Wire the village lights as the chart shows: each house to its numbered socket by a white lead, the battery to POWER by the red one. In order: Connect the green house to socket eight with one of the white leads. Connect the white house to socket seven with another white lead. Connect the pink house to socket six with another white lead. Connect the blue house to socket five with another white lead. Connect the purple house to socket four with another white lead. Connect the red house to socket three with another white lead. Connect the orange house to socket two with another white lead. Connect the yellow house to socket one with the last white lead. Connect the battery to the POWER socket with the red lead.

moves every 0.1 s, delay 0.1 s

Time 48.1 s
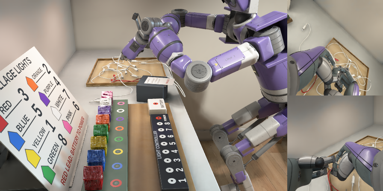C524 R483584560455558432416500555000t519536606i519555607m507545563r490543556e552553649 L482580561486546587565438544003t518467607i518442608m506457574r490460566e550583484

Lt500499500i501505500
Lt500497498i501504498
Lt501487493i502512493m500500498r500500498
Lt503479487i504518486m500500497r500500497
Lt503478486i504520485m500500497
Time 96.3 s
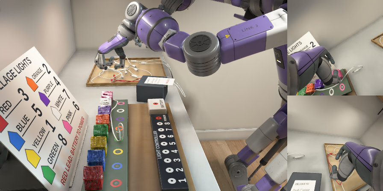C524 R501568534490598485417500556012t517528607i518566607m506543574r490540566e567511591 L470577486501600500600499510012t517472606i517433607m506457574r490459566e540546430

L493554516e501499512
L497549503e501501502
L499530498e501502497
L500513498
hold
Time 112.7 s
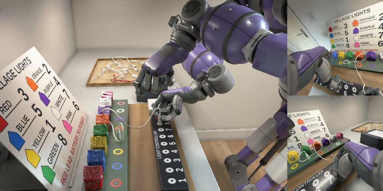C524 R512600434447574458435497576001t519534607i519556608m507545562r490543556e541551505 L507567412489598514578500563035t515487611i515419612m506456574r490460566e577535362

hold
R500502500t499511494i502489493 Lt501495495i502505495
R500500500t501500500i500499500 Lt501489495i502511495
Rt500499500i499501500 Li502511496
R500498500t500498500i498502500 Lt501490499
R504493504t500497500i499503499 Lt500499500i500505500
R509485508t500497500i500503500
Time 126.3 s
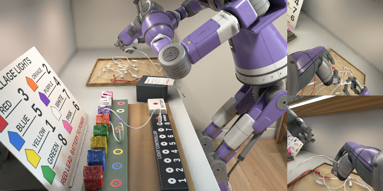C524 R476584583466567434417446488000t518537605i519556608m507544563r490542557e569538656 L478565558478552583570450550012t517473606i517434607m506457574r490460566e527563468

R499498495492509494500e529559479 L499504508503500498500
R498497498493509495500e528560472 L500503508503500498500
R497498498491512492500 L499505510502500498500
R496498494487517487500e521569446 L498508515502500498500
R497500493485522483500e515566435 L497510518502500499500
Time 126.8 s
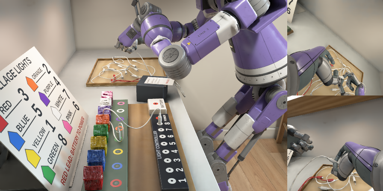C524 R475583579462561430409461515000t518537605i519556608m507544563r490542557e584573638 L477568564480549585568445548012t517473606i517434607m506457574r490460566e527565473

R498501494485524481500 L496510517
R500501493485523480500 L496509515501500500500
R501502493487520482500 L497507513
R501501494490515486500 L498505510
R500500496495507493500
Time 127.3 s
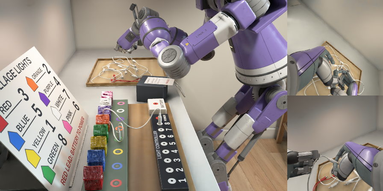C524 R475584577455557431415495552000t518537605i519556608m507544563r490542557e584590614 L476572571480547586568444547012t517473606i517434607m506457574r490460566e527567478

R500499498499502497500 L500501502
hold
hold
hold
hold
hold
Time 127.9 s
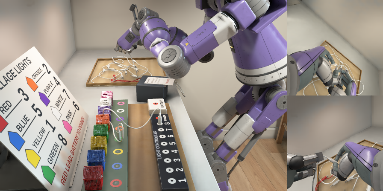C524 R475584576455558432417500555000t518537605i519556608m507544563r490542557e583592610 L476572571480547586568444547012t517473606i517434607m506457574r490460566e527567479

R500501499
hold
hold
hold
hold
hold
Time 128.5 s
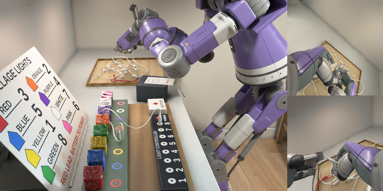C524 R475584576455558432417500555000t518537605i519556608m507544563r490542557e583592610 L476572571480547586568444547012t517473606i517434607m506457574r490460566e527567479

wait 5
L497513507502500498500e502502503
L494524514504500497500e505507507
L495524514e506508508
L497514509e504505506
L499506505m500500501e501501504
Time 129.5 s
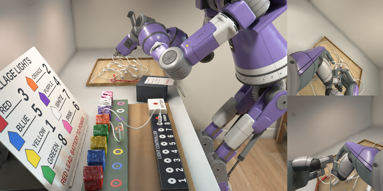C524 R475584576455558432417500555000t518537605i519556608m507544563r490542557e583592610 L474580576481545587567440545012t517473606i517434607m506457574r490460566e529569482

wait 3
Lm500499500
Lt500498500i500502500
Lt500495500i501505500
hold
Li501505500
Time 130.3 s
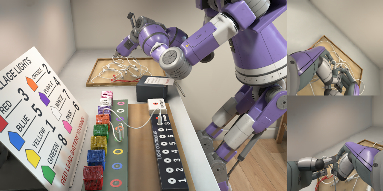C524 R475584576455558432417500555000t518537605i519556608m507544563r490542557e583592610 L474581577481545587567440545007t517469606i518437608m506456574r490460566e529569482

Lt500498500i500505500
Li500505500
Lt500498500i500505500
Lt500497500i501505500
Lt500499500i500503500
Lt501493496i502507496m500500499r500500499
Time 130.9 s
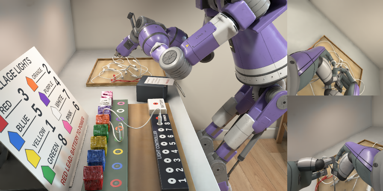C524 R475584576455558432417500555000t518537605i519556608m507544563r490542557e583592610 L474581577481545587567440545001t517466607i519444609m506456574r490460566e529569482

Lt502485491i503514490m500500497r500500497
Lt503478486i505520485
Li504520486m500500497r500500497
Lm500500497r500500497
Lm500500497
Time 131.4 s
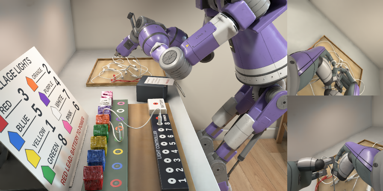C524 R475584576455558432417500555000t518537605i519556608m507544563r490542557e583592610 L474581577481545587567440545000t517465607i519444608m506456570r490460562e529569482

Lt503478486i505521485m500500497r500500497
Ri505480485m500501499r500501499
Lm500500497r500499497
hold
Rt501510495i502489494
Rt500501500i500499500m500499501r500499501 Li505521484m500500497r500499498
R500499499t500499500i500501500
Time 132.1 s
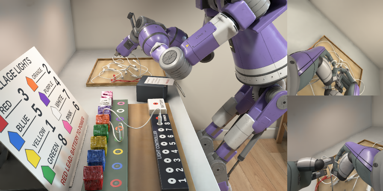C524 R475584576455558432417500555000t518537605i519556608m507545563r490543556e583592610 L474580577481545587567440545000t517465607i518444609m506456566r490459557e529569482

Rt500498500i500502500
Rt500498500i500502499 Lm500499499r500499499
Rt501497501i500502499
Rt500491500i499509499m500499504r500499503
Rt499487501i498515499m500500506r500499505
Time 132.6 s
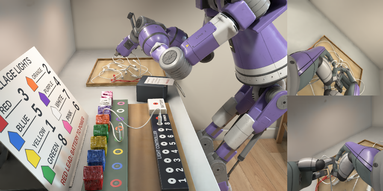C524 R475584576455558432417500555002t518534606i518559608m507544563r490542557e583592610 L474581577481545587567440545001t517465607i519444609m506455563r490457555e529569482

Rt497485502i498517500m500499507r500498506
Rt497487505i498515504m499500506r500499506
Rt498490504m499500505
Rr500500503
Rm500500502
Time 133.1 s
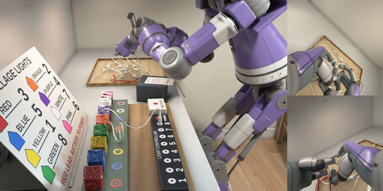C524 R475584576455558432417500555031t515515610i516580611m506543572r490540564e583592610 L474581577481545587567440545001t517465607i519444609m506455563r490457555e529569482

hold
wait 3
L500499500
R504495507 L498499497
R511487519 L494499491
R515486531505495500500 L491498485499500501500
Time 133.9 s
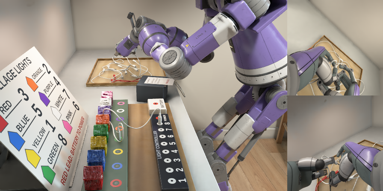C524 R475583577455558432417500555035t515512611i515581611m506543574r490540566e583591610 L474580576481545587567440545001t517465607i519444609m506455563r490457555e529569482

R513492541513488499500 L489495481497500502500
R508500544519482499500 L491494481494500504500
R504505544521479498500 L494493484490500507500
R502507541522479498500 L498493487487500508500
R502508541523479499500 L500491489486500509500e491487496
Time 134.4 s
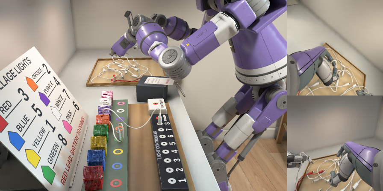C524 R481581597471574439406491534035t515512611i515581611m506543574r490540566e587576635 L469578568478551583570448549001t517465607i519444609m506455563r490457555e528567476

R503509541522479499500 L500491489487500509500
R503509541522478498500e493466523 L500492489487500509500
R503509541523478498500 L500493489486501509500
R503510540523478498500 L499492489486501509500
R503511540523479498500 L499492489487500508500
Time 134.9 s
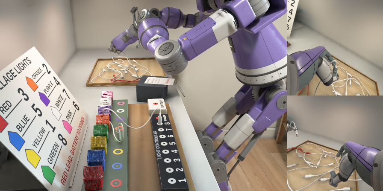C524 R483587621493595469401489488035t515512611i515581611m506543574r490540566e583554651 L469574561469566568577476559001t517465607i519444609m506455563r490457555e523560474

R503510539523479499500 L500493490488500508500
R503517533519483499500 L500494492489500507500
R501527524513489499500 L500495493490500506500
R500528513507494499500 L500496495493500504500
R500515505 L500498498
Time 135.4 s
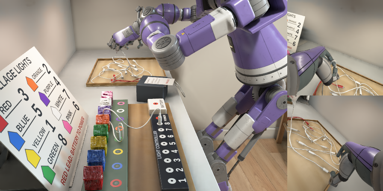C524 R485597639500600499409500458035t515512611i515581611m506543574r490540566e579549653 L468571555460574554579498562001t517465607i519444609m506455563r490457555e521556474

hold
hold
hold
hold
R500514498499505500500t501505495i501494496
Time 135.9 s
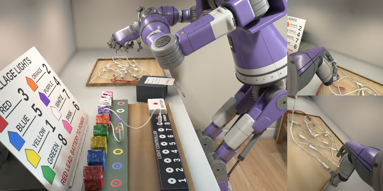C524 R485599639500600500410500457035t515512611i515581611m506543574r490540566e579549653 L468571555459574553579500562001t517465607i519444609m506455563r490457555e521556474

R501528497499509500500t502511495i501489496
R501535497500510500500t502511496i502488497
R500530498500508501500t502510499i501494499
R500522499t500501500i501495500
R500513499500502500500t500499500i500497500
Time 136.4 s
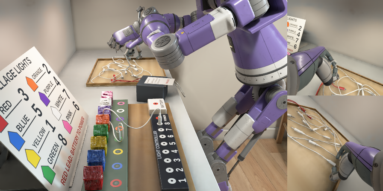C524 R485613638500600499405499470016t517525607i517569608m506543574r490540566e581557650 L468571555459574553579499562001t517465607i519444609m506455563r490457555e521556474

hold
Rt500503500
R501501500
Rt500507498i501493497m500500499r500500499
Rt501513495i503485494m500500497r500500497
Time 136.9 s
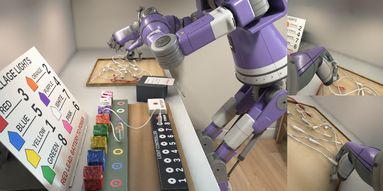C524 R485614638500600499405499470013t517527606i517566607m506543574r490540566e581557649 L468571555459574553579499562001t517465607i519444609m506455563r490457555e521556474

Rt501515493i503483492
Rt500497502i499506503m500500501r500500501
Rt500493503i498511505
Rt500492503i498513505
Rt500496501i498509502r500500501
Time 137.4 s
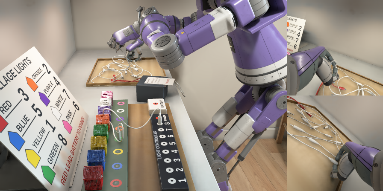C524 R485614638500600499405499470010t517529606i518564607m506543574r490540565e581557649 L468571555459574553579499562001t517465607i519444609m506455563r490457555e521556474

Rt500499500i499506502
R500500500
Rt500501500
R500499500500502500500i499502501
R500497501500505500500i500501501
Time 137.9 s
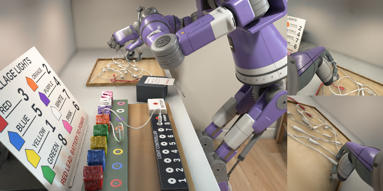C524 R485614638500600499404499470014t517527606i517570608m506543574r490540566e581557650 L468571555459574553579499562001t517465607i519444609m506455563r490457555e521556474

Ri500499501
Ri500497499
Ri501496499
R500500500
Ri500498499
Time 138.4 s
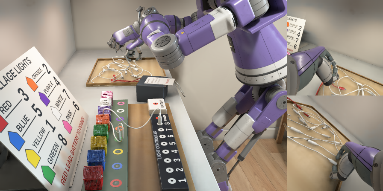C524 R485613638500600499403499474013t517527606i517568608m506543574r490540566e582557650 L468571555459574553579499562001t517465607i519444609m506455563r490457555e521556474

hold
hold
R500502500500501500500
R500504500501502500500
R501504500
hold
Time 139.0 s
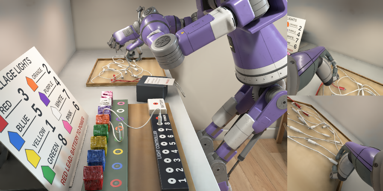C524 R485614638499600500403499476012t517528606i517566607m506543574r490540566e582557649 L468571555459574553579499562001t517465607i519444609m506455563r490457555e521556474

hold
R500501500
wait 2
Rt500503500i500496501
Rt500504500
Ri500495500
R501501500500500499500t500503500i501495500
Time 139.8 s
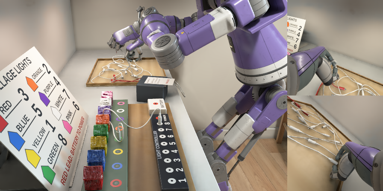C524 R485614638499600500403499476009t517530607i518564608m506543574r490540566e582557649 L468571555459574553579499562001t517465607i519444609m506455563r490457555e521556474

Ri501495500
R500501500t500502500i500495500
Rt500502500i500495500
Rt500503500i500495500
Rt500503500i500495500
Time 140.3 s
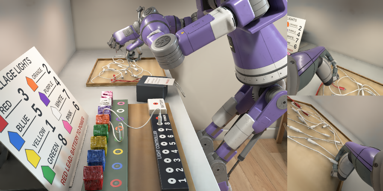C524 R485614638500600500403500476002t517534607i518558608m506543574r490540566e582557649 L468571555459574553579499562001t517465607i519444609m506455563r490457555e521556474

Rt500501499i500498499
Rt501510494i502490494m500500498r500500498
Rt503518489i504483489m500500497r500500497
Rt503521487i504481487m500500497
Rm500500497r500500497
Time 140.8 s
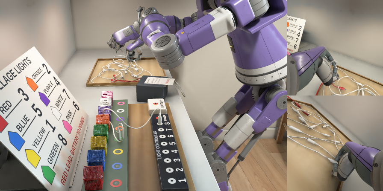C524 R485614638500600500403500476000t518536605i519556607m506543572r490540564e582557649 L468571555459574553579499562001t517465607i519444609m506455563r490457555e521556474

Rm500500497r500500497
Ri504481487m500500497
Rm500500497r500500497
hold
Rm500500497r500501497
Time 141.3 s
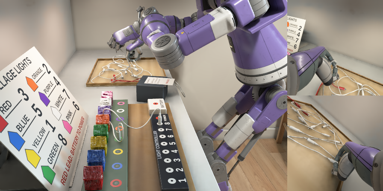C524 R485614638500600500403500476000t517537605i519556607m506543567r490540560e582557649 L468571555459574553579499562001t517465607i519444609m506455563r490457555e521556474

R500498500 L500498498
R500486500 L502492492500498500500
R500470498499500500500m500501498r500501499 L504485484501496499500
R499453490498501500500 L506478477501495499500
R499444481497502499500 L507475472501495499500
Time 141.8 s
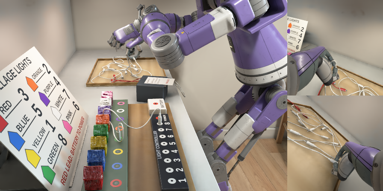C524 R485608638500600500403500476000t517537605i519556608m506543565r490542557e582554651 L469568552458574552577499564001t517465607i519444609m506455563r490457555e521556473

R498441472495503499500t503519488i504480486m500501499r499501499 L507473470501494499500e498489483
R498443467494503499500 L507475468501493499500e499488482
R498445464494503498500 L507477466500493499500
R498446463493504498500 L507481465500493499500
R498448461492504498500 L507485463500492500500
